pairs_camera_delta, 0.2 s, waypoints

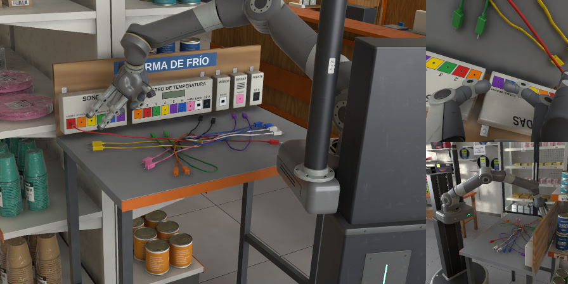R -282 -103 1895, -22 71 67, -71 35 -61, 22, tips 0 -24 158, 30 125 157, 0 22 160, -30 125 156. Camera 687, 4 -93 -36

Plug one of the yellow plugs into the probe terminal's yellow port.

position x=+12 y=+20 z=+19 rotation rx=+0.4 ry=-0.2 rz=-2.1 grip=+1 thumb thumb_x=+0 thumb_y=+0 thumb_z=+0 index index_x=+0 index_y=+0 index_z=+0 middle middle_x=+0 middle_y=+1 middle_z=+0 ring ring_x=+0 ring_y=+0 ring_z=+0
